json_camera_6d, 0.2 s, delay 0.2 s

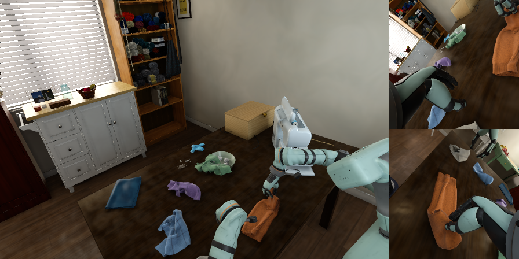R 359 304 992, 32 80 51, -90 43 -12, 2, tips 12 30 105, 17 44 106, 4 44 105. L 112 374 822, 9 88 47, 30 43 -85, 35, tips 13 -16 104, 18 -63 106, 3 -63 105. Base. Camera 845, -8 -88 -47
{"right": {"position": [0.359, 0.304, 0.992], "rotation": [0.315, 0.422, -0.850, -0.895, 0.429, -0.118], "gripper": 0.002, "thumb": [0.012, 0.030, 0.105], "index": [0.017, 0.044, 0.106], "middle": [0.004, 0.044, 0.105]}, "left": {"position": [0.112, 0.374, 0.822], "rotation": [0.949, -0.218, 0.227, 0.302, 0.427, -0.852], "gripper": 0.035, "thumb": [0.013, -0.016, 0.104], "index": [0.018, -0.063, 0.106], "middle": [0.003, -0.063, 0.105]}, "base": [0.000, 0.000, 0.000]}

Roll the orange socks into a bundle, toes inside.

{"right": {"position": [0.352, 0.305, 0.988], "rotation": [0.360, 0.413, -0.837, -0.872, 0.467, -0.145], "gripper": 0.000, "thumb": [0.014, 0.048, 0.099], "index": [0.017, 0.033, 0.101], "middle": [0.004, 0.039, 0.103]}, "left": {"position": [0.112, 0.374, 0.822], "rotation": [0.949, -0.217, 0.228, 0.302, 0.427, -0.852], "gripper": 0.035, "thumb": [0.013, -0.016, 0.104], "index": [0.018, -0.064, 0.105], "middle": [0.003, -0.064, 0.105]}, "base": [0.000, 0.000, 0.000]}
